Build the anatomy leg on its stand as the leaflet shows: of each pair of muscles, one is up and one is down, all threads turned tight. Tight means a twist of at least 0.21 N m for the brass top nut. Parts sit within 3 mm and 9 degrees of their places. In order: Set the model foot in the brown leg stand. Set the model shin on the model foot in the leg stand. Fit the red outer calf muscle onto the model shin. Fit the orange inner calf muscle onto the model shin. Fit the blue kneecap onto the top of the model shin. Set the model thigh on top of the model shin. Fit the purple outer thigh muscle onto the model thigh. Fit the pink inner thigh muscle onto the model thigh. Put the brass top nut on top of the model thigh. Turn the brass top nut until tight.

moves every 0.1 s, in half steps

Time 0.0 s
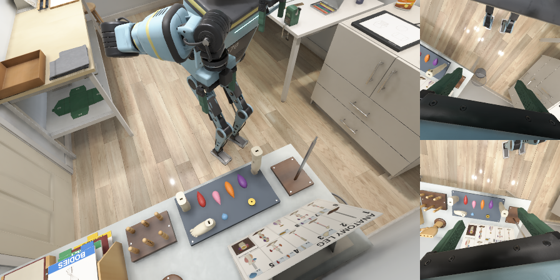C555 R495625372500600500569500573110e426585402 L547615458499600501569500572110e603579507

hold
Le502508494
Le506522482
Le508532476
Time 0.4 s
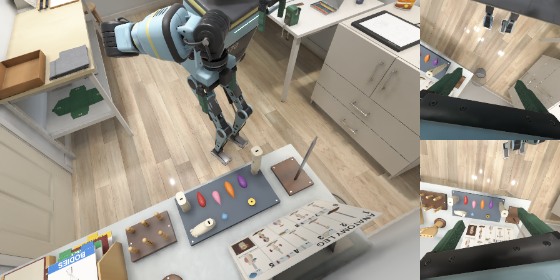C555 R495625372500600500569500573110e426585402 L547615458499600501569500572110e604581505

hold
Le502514490
hold
hold
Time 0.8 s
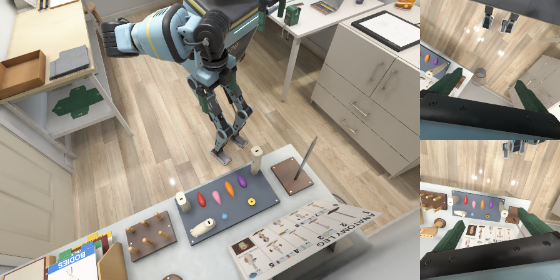C555 R495625372500600500569500573110e426585402 L547615458500600501569500572110e604585503

hold
B501499499
B505495493
B511489482
B517482470
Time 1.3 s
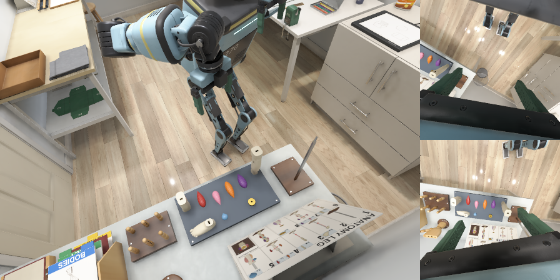C555 R490624369500600500571500570110e423585400 L545615453499600500572500570110e604584497

B523476461
B527470454
B530467448
B532465445
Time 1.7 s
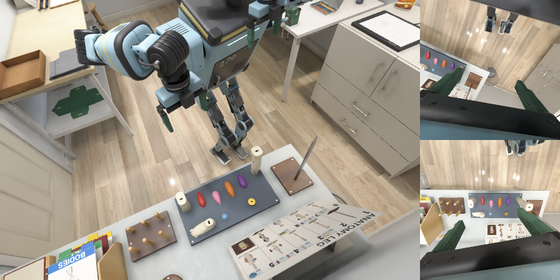C555 R471625355500600500579500561110e408585395 L537615432500600501580500560110e600584467

B532464444
B531465446
B528469450
B525473457
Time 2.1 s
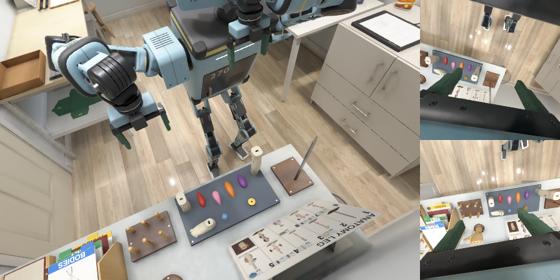C555 R441625340500600501589500545110e388585392 L519615403500600501589499545110e589584431

B520478465
B514485475
B508492486
hold
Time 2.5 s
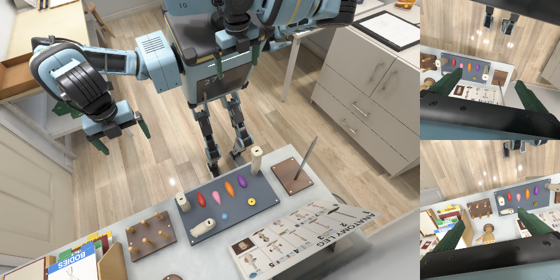C555 R430625336500600501592499540110e378585391 L511615394500600501592499539110e582584414

hold
hold
hold
hold
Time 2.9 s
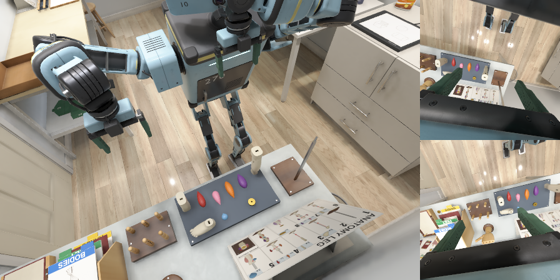C555 R430625337500600501592500540110e378585391 L512615395500600501592500539110e582584414

hold
hold
hold
R500506500 L500506500e498520488
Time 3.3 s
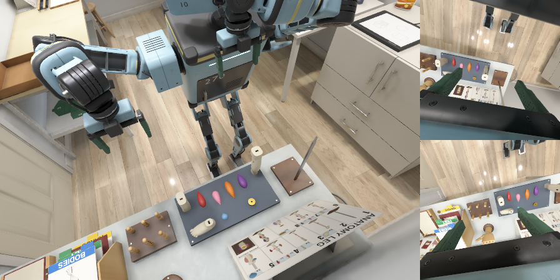C555 R430625337500600500592500540110e378585391 L512615395500600501592500539110e582584414

R500522498502500500500e502516498 L500520498502500500500e495562464
R500538496e504530496 L500536496e487594450
R500542498e502542496 L500542496e485596454
R500536502e500544500 L500536500e489572472
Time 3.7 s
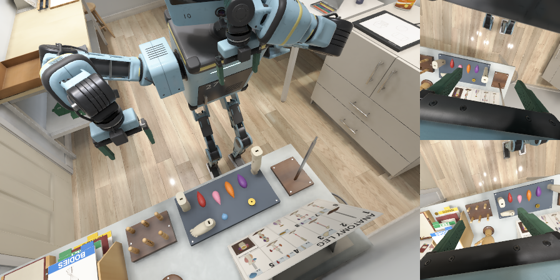C555 R430632336500600502592500540110e378592390 L512622394500600502592500539110e580601405

R500520504498500500500e500530502 L498522506498500500500e494536490
Re498512504
R500498502498500500500
hold
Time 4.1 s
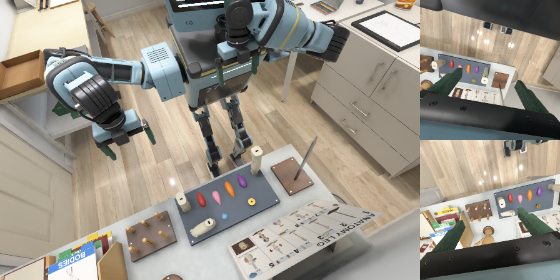C555 R430634337500600500592500540110e378595391 L512625395500600501592500539110e579606404

hold
L500500500
hold
R500502498
R500504496500500498500
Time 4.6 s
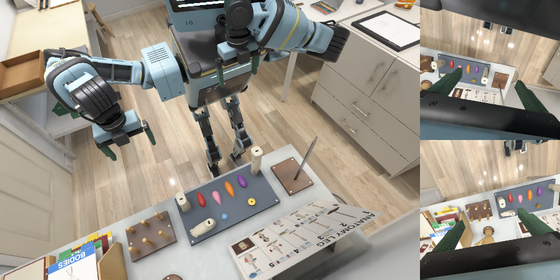C555 R430635336500600500592500540110e378595391 L512625395500600501592500539110e579606404

R502508494498502496500
R504512492496502494500
R504514490494502490500e490512504
R506518486494502488500
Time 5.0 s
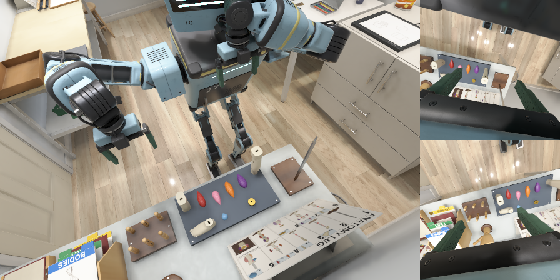C555 R431638335506600497592496538110e377598391 L512625395500600501592500539110e579606404

R510520484494502486500
R512524480492504484500
R514526478490504482500e484528502
R516528476488504480500e484528504
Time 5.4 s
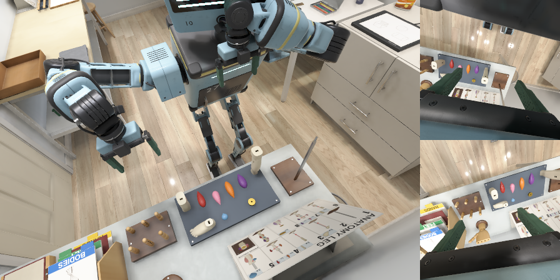C555 R434643330518598491592486537110e373603391 L512625395500600501592500539110e579606404

R520528476488504478500e482534500
R527530475488504476500e480542498
R531530473489504474500e482546496
R535528473487504470500e482550498
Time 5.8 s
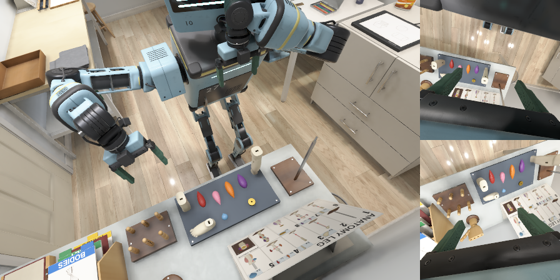C555 R439649325533593483590474535110e370612390 L512625395500600501592500539110e579606404

R541524475485504468500e482554498
R547524475487504466500e484558496
R554520477487504464500e488558494
R558516479485504462500e490568492
